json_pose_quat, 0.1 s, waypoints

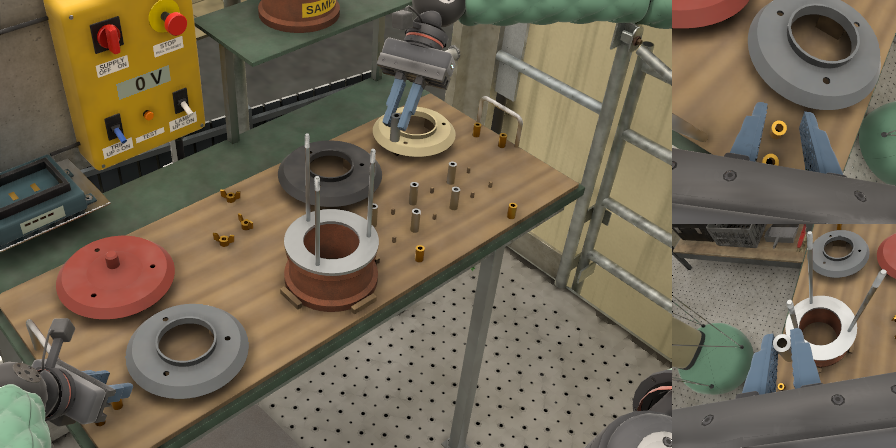R 721 -22 306, -31 68 -66, 91 41 0, 15. L 726 516 64, 26 -68 -68, -93 -36 0, 34. Base. Camera -57 746 1043, 58 -48 -66, -63 -78 1
{"right": {"position": [0.721, -0.022, 0.306], "rotation": [0.345, -0.494, -0.767, -0.221], "gripper": 0.015}, "left": {"position": [0.726, 0.516, 0.064], "rotation": [0.225, 0.755, -0.521, 0.328], "gripper": 0.034}, "base": [0.000, 0.000, 0.000]}

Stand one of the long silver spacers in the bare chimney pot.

{"right": {"position": [0.708, 0.030, 0.330], "rotation": [0.337, -0.514, -0.753, -0.233], "gripper": 0.000}, "left": {"position": [0.727, 0.516, 0.064]}, "base": [0.000, 0.001, -0.001]}
